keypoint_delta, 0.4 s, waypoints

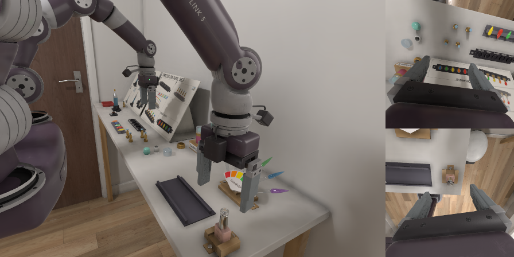R 68 244 348, 0 100 1, 68 0 -73, 94. L -186 214 909, 0 100 0, -50 0 87, 94. Base. Camera 1231, 1 33 94, 100 -4 0

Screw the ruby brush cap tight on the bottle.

R474442486481500476517500520 L500500500500500500500500500 B500500500
